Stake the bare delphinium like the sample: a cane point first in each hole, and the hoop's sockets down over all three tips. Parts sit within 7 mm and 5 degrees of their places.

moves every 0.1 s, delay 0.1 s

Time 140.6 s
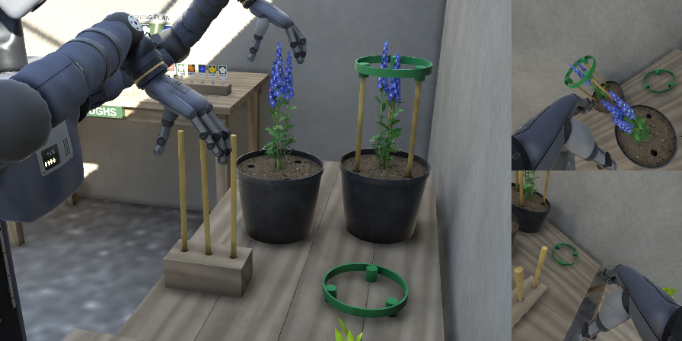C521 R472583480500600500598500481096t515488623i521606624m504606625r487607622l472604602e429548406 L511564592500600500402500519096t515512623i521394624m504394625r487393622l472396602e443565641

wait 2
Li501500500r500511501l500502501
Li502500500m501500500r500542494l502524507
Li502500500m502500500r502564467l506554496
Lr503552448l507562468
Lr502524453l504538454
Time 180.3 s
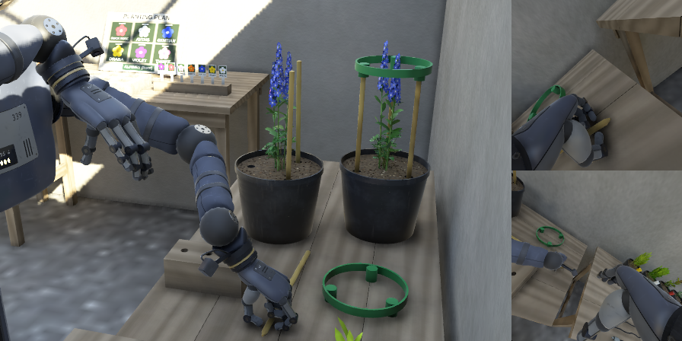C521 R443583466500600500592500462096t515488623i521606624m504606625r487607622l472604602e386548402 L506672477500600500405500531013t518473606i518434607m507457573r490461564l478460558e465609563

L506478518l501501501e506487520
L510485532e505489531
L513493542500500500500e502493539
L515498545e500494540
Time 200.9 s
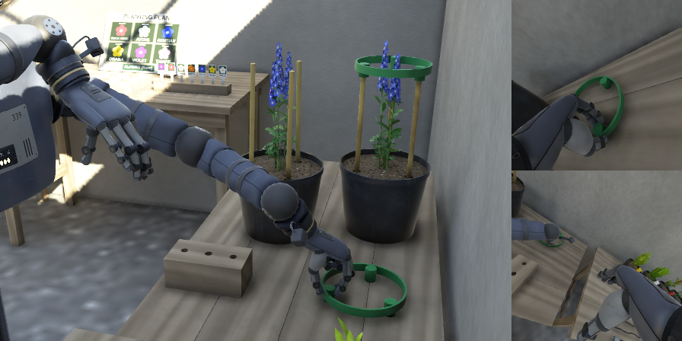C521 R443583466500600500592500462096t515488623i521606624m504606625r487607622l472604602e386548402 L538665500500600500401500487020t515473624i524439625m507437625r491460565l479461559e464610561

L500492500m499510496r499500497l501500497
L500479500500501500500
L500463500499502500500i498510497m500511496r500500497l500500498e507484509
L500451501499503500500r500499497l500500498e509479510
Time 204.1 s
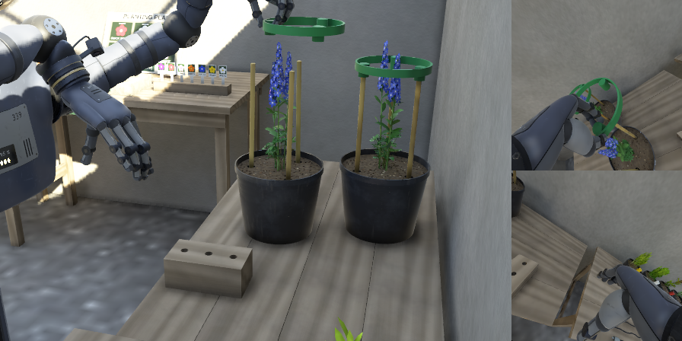C521 R443583466500600500592500462096t515488623i521606624m504606625r487607622l472604602e386548402 L505539567504600499402504522018t515471624i524439625m506437625r490458557l478459551e451551619

L479505540500503500500
L486514525
L493516512
hold
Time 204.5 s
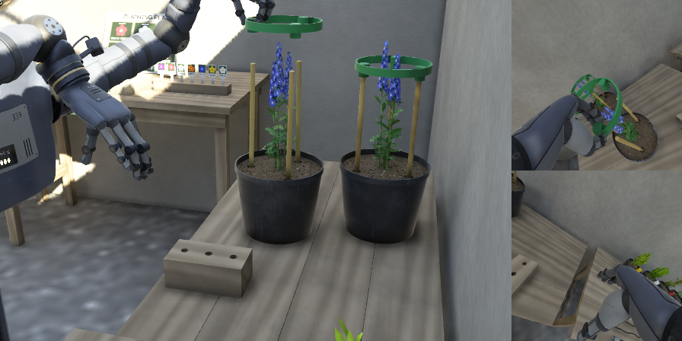C521 R443583466500600500592500462096t515488623i521606624m504606625r487607622l472604602e386548402 L496541584504600498403504525018t515471624i524439625m506437625r490458557l478459551e443557630

hold
hold
hold
L500513499500502499500
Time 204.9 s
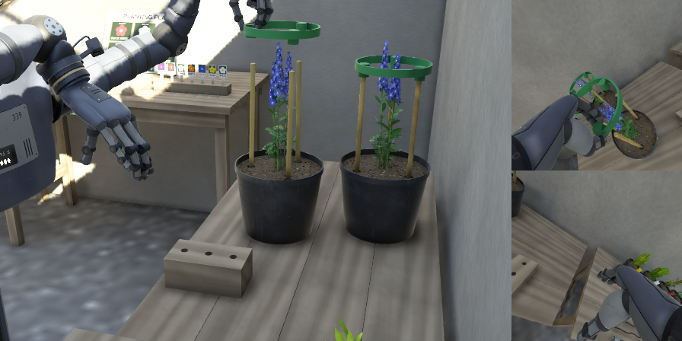C521 R443583466500600500592500461096t515488623i521606624m504606625r487607622l472604602e386548402 L496543585504600499403504525018t515471624i524439625m506437625r490458557l478459551e442559632

L501526498500504499500
L500531498499504499500
L500529498
L500523499
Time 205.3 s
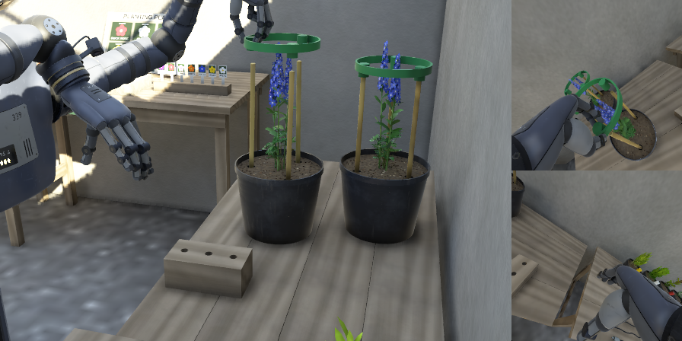C521 R443583466500600500592500462096t515488623i521606624m504606625r487607622l472604602e386548402 L496552584505600498405505529018t515471624i524439625m506437625r490458557l478459551e439564636

L499516499
L499514500
L500514501500501500500
L500513501
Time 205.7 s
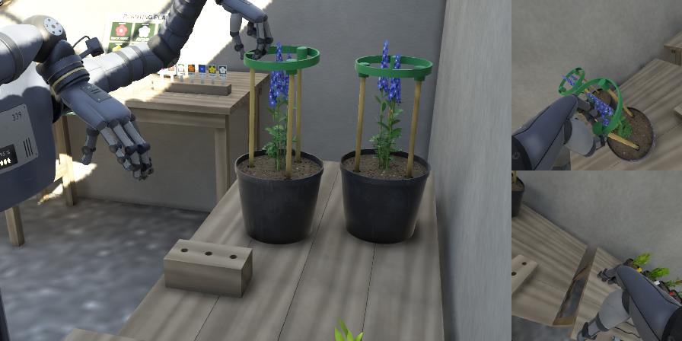C521 R443583466500600500592500462096t515488623i521606624m504606625r487607622l472604602e386548402 L496561584505600498405506530018t515471624i524440625m506437625r490458557l478459551e435569640

L499510500
L499506500
hold
hold
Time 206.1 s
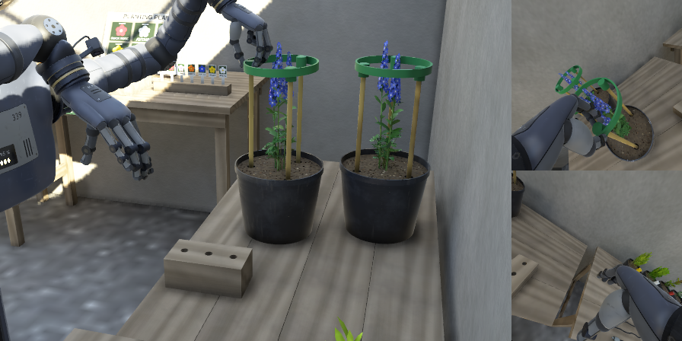C521 R443583466500600500592500462096t515488623i521606624m504606625r487607622l472604602e386548402 L496565584505600498405506531018t515471624i524440625m506437625r490458557l478459551e433570641

hold
Lt500485496i499507498m500508497r500499499l500499500
Lt500495499i500503499m500503499r500500499
Lt500501500i500499500m500499500r500501500l500501500
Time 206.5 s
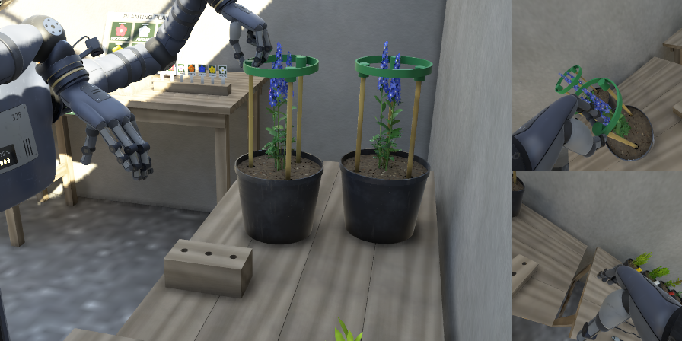C521 R443583466500600500592500462096t515488623i521606624m504606625r487607622l472604602e386548402 L496565584505600498405506531018t515471624i524439625m506437625r490457556l478459551e433570641

Lt500502500i500498500m500498500r500500501l500501500
Lt500503500i499497500m500497500
Lt500504500i500496500m500496500
Lt500504500i500493500m500496500r500501504l501500503
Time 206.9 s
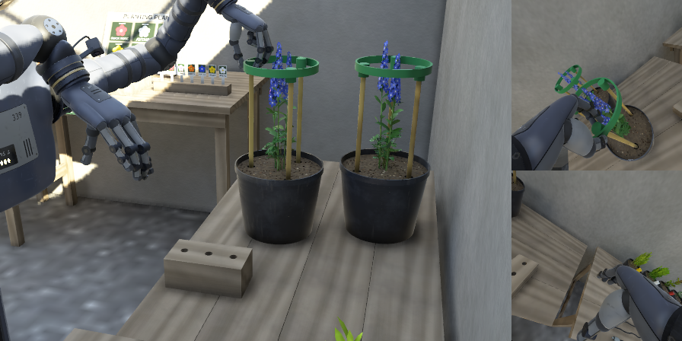C521 R443583466500600500592500462096t515488623i521606624m504606625r487607622l472604602e386548402 L496565584505600498405505531025t515475624i524436625m506433625r490457557l478459551e433570641

Lt500502500r500501504l501501503
Lr500500504l501501506
Lt500499500r500500504
L500497500r500500502
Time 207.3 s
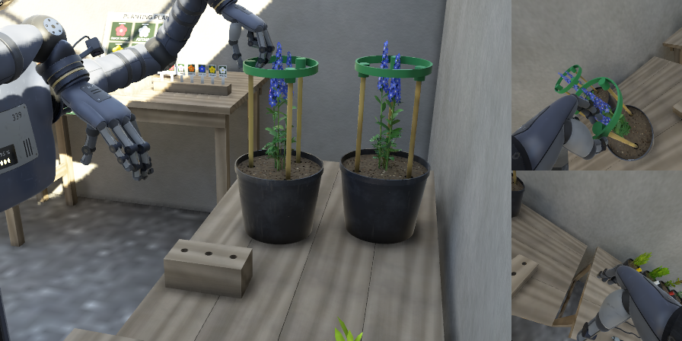C521 R443583466500600500592500462096t515488623i521606624m504606625r487607622l472604602e386548402 L496565584505600498405505531032t515477624i524430625m506430625r490458562l478461556e433570641

L500484500r500500502l500500502
L499470499r500500502l500500502
L496462499e514481487
L491460498t500504500i500496500m500495500r500501501l501500501e512479487
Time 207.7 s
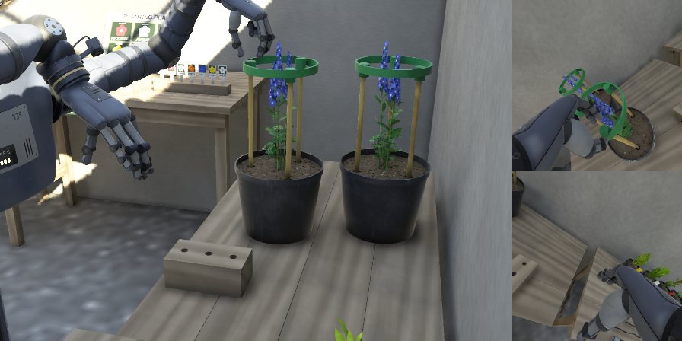C521 R443583466500600500592500461096t515488623i521606624m504606625r487607622l472604602e386548402 L495554584505600498405505531031t515476624i524430625m506430625r490458565l478461559e438566637

L477464498t500513500i500487500m500487500r500501501
L466471497t500514500i500486500m500486500
L465482498r500501501
L471491498
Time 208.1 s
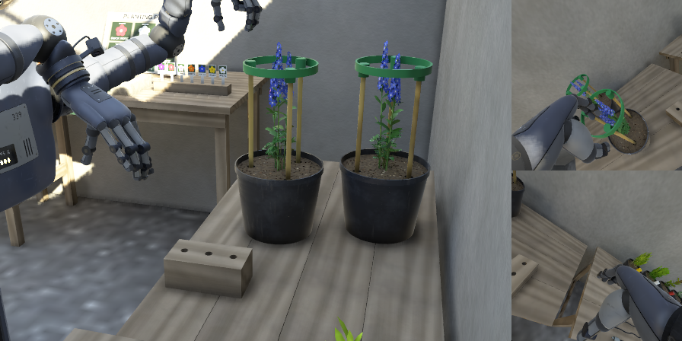C521 R443583466500600500592500462096t515488623i521606624m504606625r487607622l472604602e386548402 L485542583505600498405506531055t515488624i524418625m506418626r490459565l479461559e439560635

L484498499
hold
hold
hold
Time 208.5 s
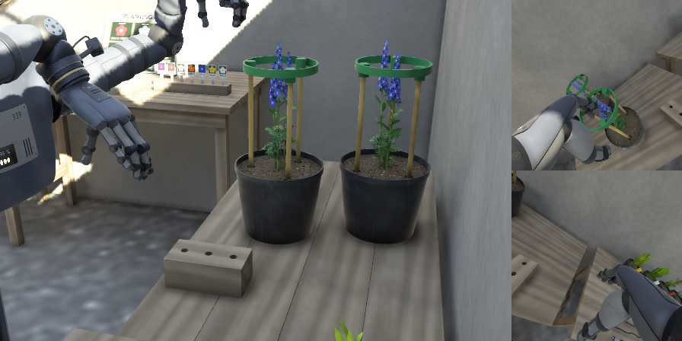C521 R443583466500600500592500462096t515488623i521606624m504606625r487607622l472604602e386548402 L479541583505600498405506531060t515491624i524416625m506416625r490460566l479461559e439560635

hold
hold
hold
hold
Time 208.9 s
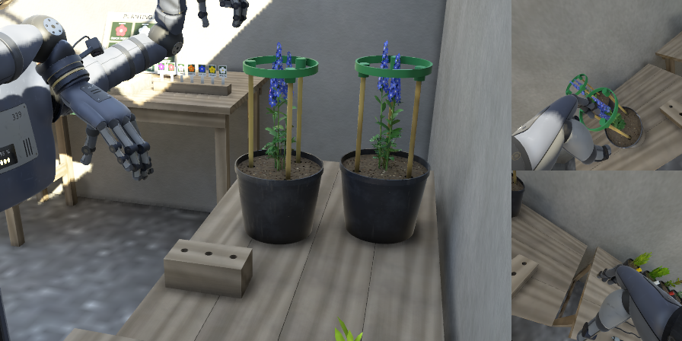C521 R443583466500600500592500462096t515488623i521606624m504606625r487607622l472604602e386548402 L479541583505600498405505531060t515491624i524416625m506416625r490460566l479461559e439560635

hold
hold
hold
hold
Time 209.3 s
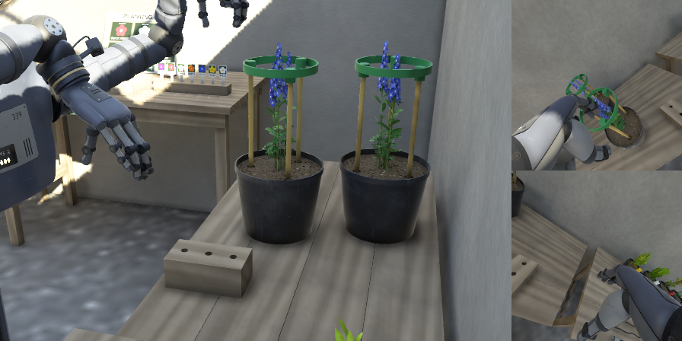C521 R443583466500600500592500462096t515488623i521606624m504606625r487607622l472604602e386548402 L479541583505600498405505531060t515491624i524416625m506416625r490460566l479461559e439560635

done
